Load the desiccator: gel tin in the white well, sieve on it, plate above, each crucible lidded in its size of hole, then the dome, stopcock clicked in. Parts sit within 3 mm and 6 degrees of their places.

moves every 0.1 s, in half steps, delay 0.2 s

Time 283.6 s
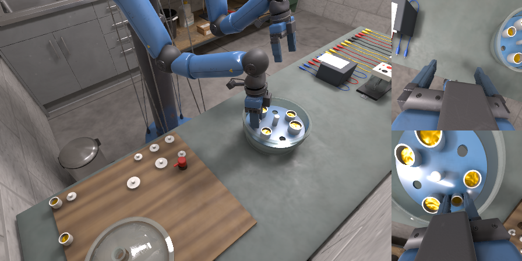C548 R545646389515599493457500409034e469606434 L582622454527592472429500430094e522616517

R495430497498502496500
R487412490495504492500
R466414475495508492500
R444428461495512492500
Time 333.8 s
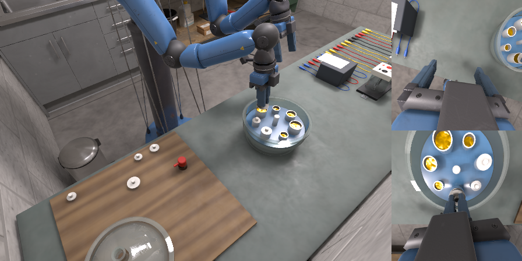C548 R551637401512599488430500429011e475604438 L582622454527592472429500430094e522616517

hold
hold
R497500501500500500510
R497500501500500500509
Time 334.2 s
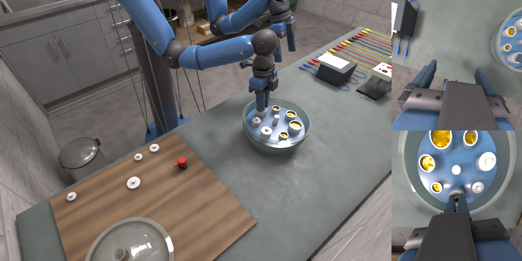C548 R551640401512599488430500429011e474605438 L582621454527592472429500430094e522616517

R500500500
hold
R500500500
hold
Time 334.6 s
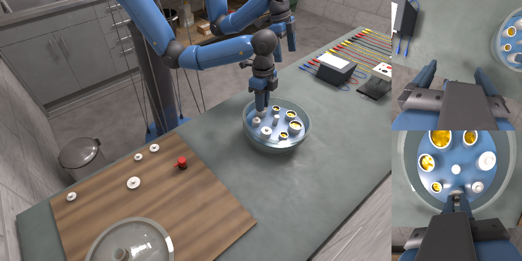C548 R551640401512599488430500429020e473605439 L582622454527592472429500430094e522616517

R500496500
R498478499
R492460498
R460458490
R424468482500500500504
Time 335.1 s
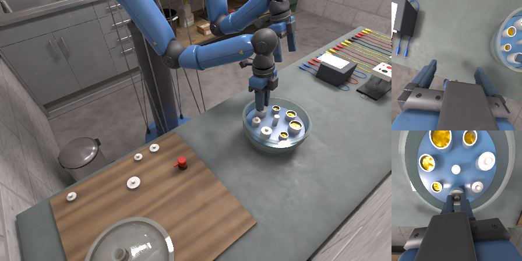C548 R551638401512599488430500429020e474605438 L582622454527592472429500430094e522616517

R402488476
R394504474500502500500
R393514473498502499500
R395516472
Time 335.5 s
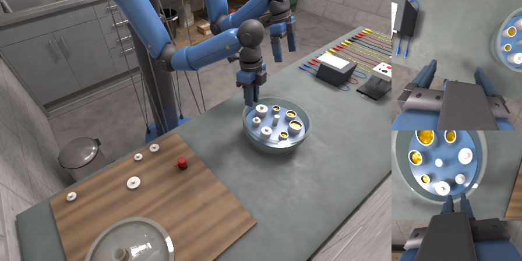C548 R537632398513598488430500429020e466609438 L582622454527592472429500430094e522616517

R396518475
R394518474
R394518474
R394518474501502503500
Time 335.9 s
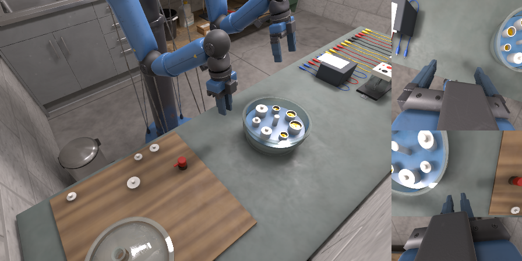C548 R514635392514598487429501429024e450615442 L582621454527592472428500430094e522616517

R394518474
R394518474501502503500
R394518474
R396516475
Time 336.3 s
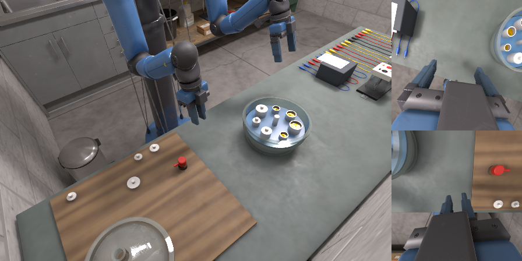C548 R491639386513598488429501430024e438617448 L582621454527592472428500430094e522616517

R396518475
R399520474
R415522479501502503500
R433524483
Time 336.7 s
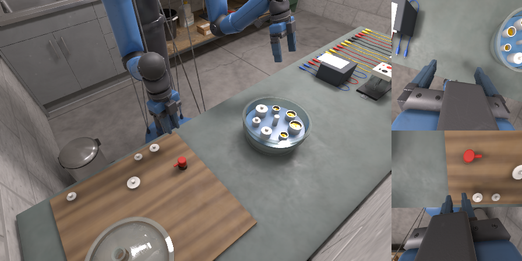C548 R468642380513598488428501430024e432618454 L582622454527592472428500430094e522616517

R458524489
R478518494
R492510498
hold
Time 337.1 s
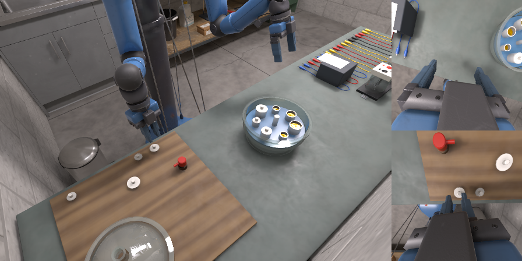C548 R453647377512599488428501431024e430618457 L582621454527592472429500430094e522616517

R500500500
hold
hold
R500516500
R500532500
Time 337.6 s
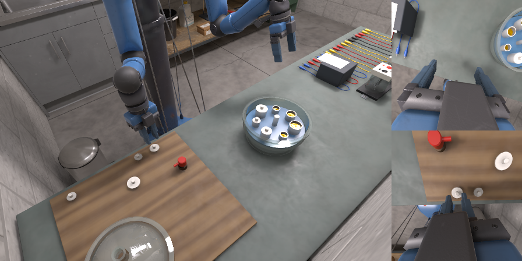C548 R452649376511599488428500431024e430618457 L582622454527592472429500430094e522616517

R499540502
R500538500
R500530500
R500518500
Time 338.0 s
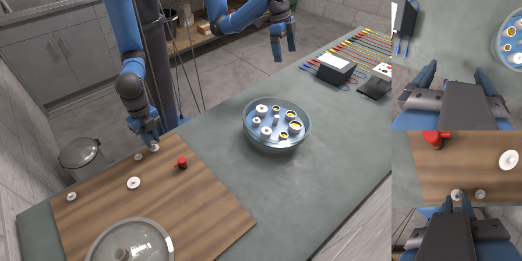C548 R452655376511599488428500431024e430618459 L582622454527592472429500430094e522616517

R500508500
hold
hold
R499500502500500500483
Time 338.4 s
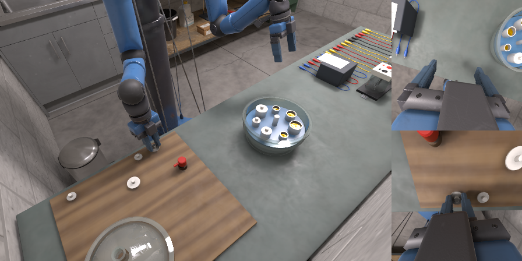C548 R452659376511599488428500431024e430618460 L582621454527592472429500430094e522616517

hold
hold
hold
hold
hold
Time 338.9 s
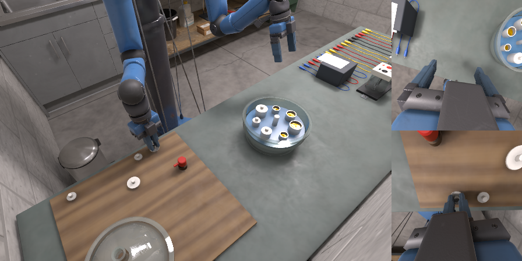C548 R452659377511599488428500431012e430618460 L582621454527592472429500430094e522616517

hold
R500498500500500500504
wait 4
R500500500
hold
hold
R504478500
R512456503
R543446507
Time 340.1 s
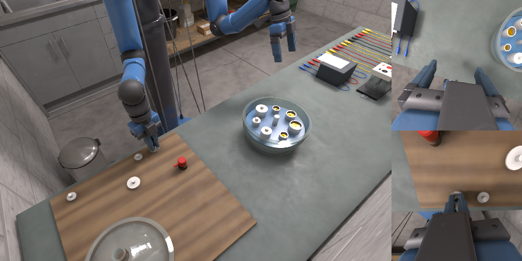C548 R452659377511599488428500431011e430618460 L582622454527592472429500430094e522616517

R573446511
R595452513
R606464515
R607470516
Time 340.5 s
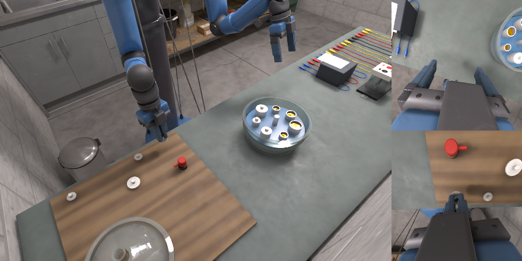C548 R464647378511599488428499431011e431618456 L582621454527592472429500430094e522616517

R607472516
R609474517
R609474517499500497500
R610474515
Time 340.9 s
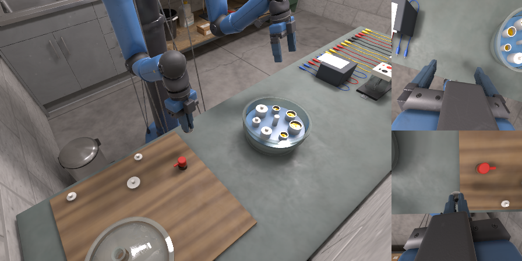C548 R487641382511599488428499431011e437617448 L582622454527592472429500430094e522616517

R610474515499500497500
R610474515
R607474516
R609472517
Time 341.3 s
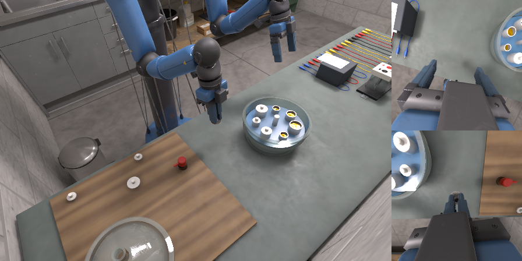C548 R511635385512598487428499431011e449615440 L582621454527592472429500430094e522616517

R609472517
R607472516
R607474516
R607474516
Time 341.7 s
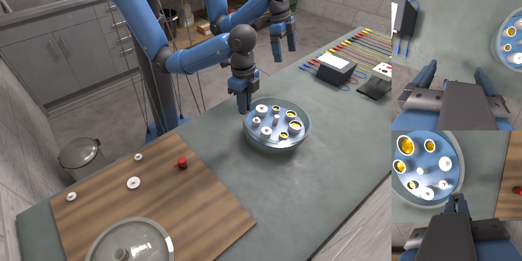C548 R535629389512598487428500431011e465608434 L582621454527592472429500430094e522616517

R607476516
R607486516
R606498515
R584518511501498498500
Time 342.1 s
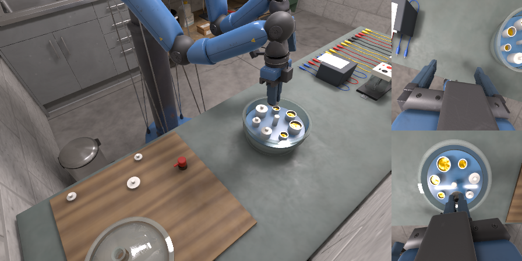C548 R559624392512599487428499431011e483597432 L582622454527592472429500430094e522616517

R559534507
R532536505
R511528502
hold
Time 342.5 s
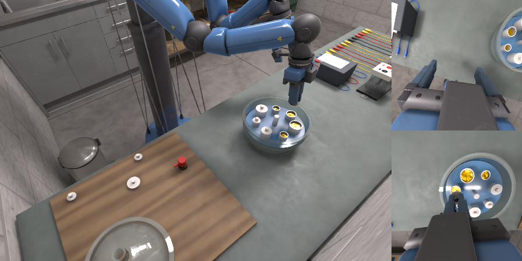C548 R575629395511599488428500430011e495586431 L582622454527592472429500430094e522616517

R497504498
hold
hold
hold
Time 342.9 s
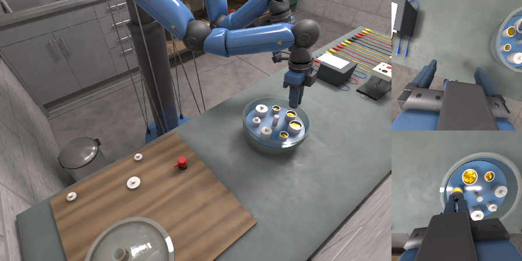C548 R576632395512598488428500430011e495586431 L582621454527592472429500430094e522616517

R500516500
R500534500
R500538500
R500530500
R500522500
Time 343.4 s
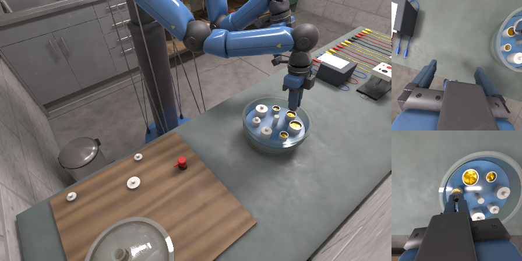C548 R576636395512599488428500430011e495586431 L582622454527592472429500430094e522616517

R500514500
R500506500
hold
hold
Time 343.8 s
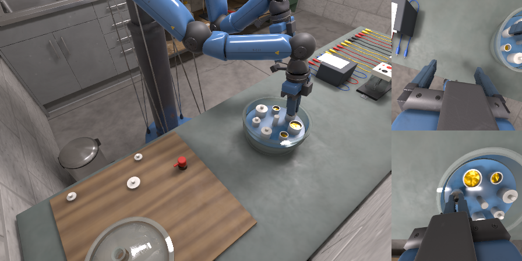C548 R576641394512599488428500430011e495586431 L582622454527592472429500430094e522616517

R499500502500500500510
R499500502499500502509
hold
hold
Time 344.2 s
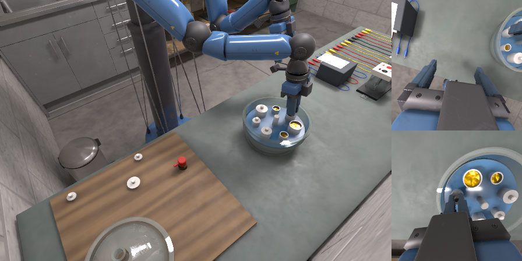C548 R576641394512598488428500430011e495586431 L582622454527592472429500430094e522616517

hold
hold
R498488499
R498466499
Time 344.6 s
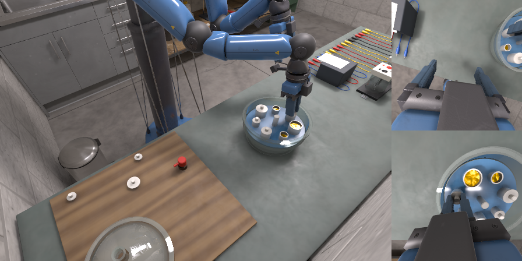C548 R576641395512599487428499430020e495586431 L582622454527592472429500430094e522616517

R480450495
R448446490
R416460484502502501504
R399480481
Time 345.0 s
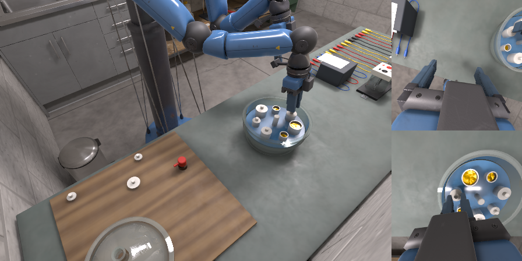C548 R574635394512598487428500430020e494587431 L582622454527592472429500430094e522616517

R391498479
R390508478500500500500
R391514479
R391518479
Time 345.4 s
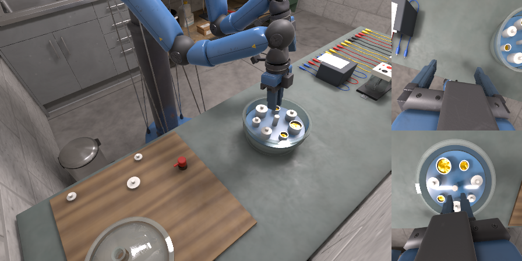C548 R554629390512599488428500431024e480599432 L582621454527592472428500430094e522616517

R391520479
R391520479
R391520479
R391520479
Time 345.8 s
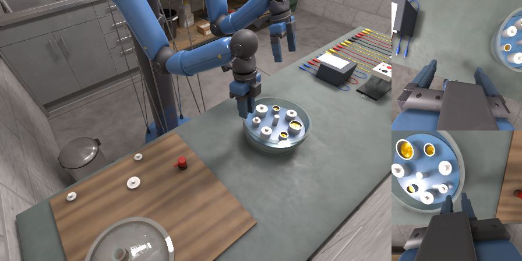C548 R530633385512598488428500431024e464609434 L582622454527592472428500430094e522616517

R391518479501502503500
R393518480
R394520478
R392520477
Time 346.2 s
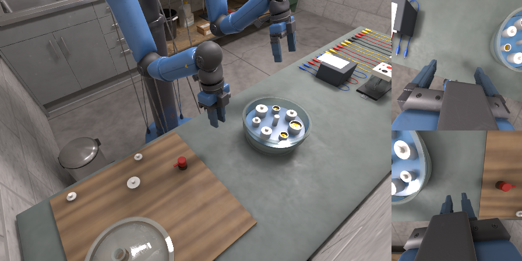C548 R507637381512599488427500431024e449614438 L582621454527592472428500430094e522616517

R391518479
R393518480500502500500
R394518478
R394518478
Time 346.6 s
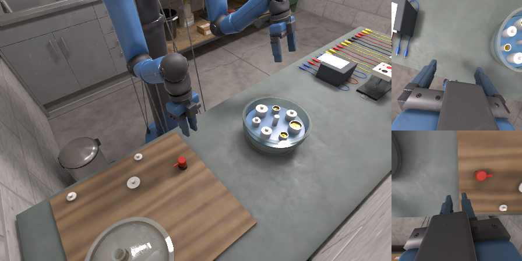C548 R483641376512599488427500431024e438617444 L582622454527592472428500430094e522616517

R394520478
R394520478
R404516482
R419514484
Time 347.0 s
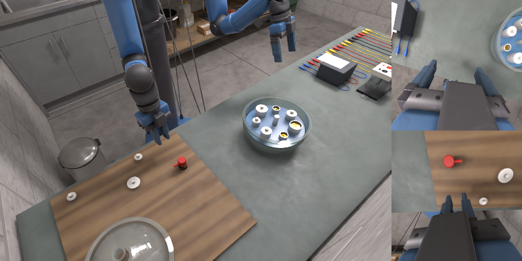C548 R460645371512599488427501432024e433618449 L582621454527592472428500430094e522616517

R438512486
R460506490
R478502494499502502500
hold
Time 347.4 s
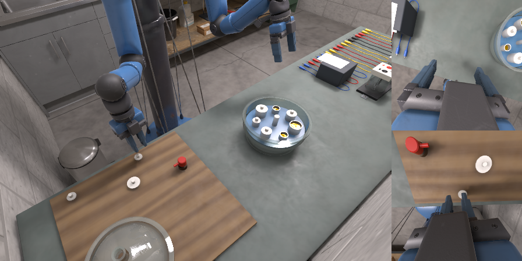C548 R442648368512599488427501432024e431618450 L582621454527592472429500430094e522616517

R497500501
hold
R500500500
hold
